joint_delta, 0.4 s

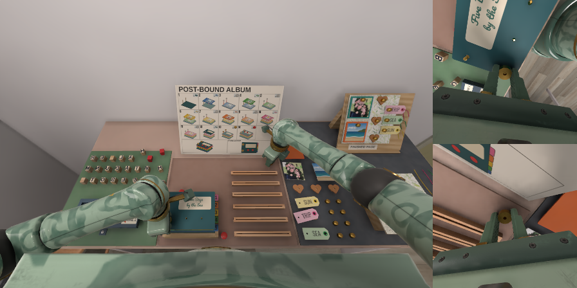R joints 44 22 -58 56 74 -87 10, 495 -235 800, -1 0 -100, 67 -74 0, 24. L joints 21 39 -64 128 74 -122 32, 237 151 888, 0 1 -100, -99 -16 0, 22. Torso joints 445. Base. Head 0 54. Camera 107 0 1472, 58 0 -81, 0 -100 0

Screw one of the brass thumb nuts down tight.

R500502500505501497503476 L553520442502504540004478 T499 B500500500 E501500
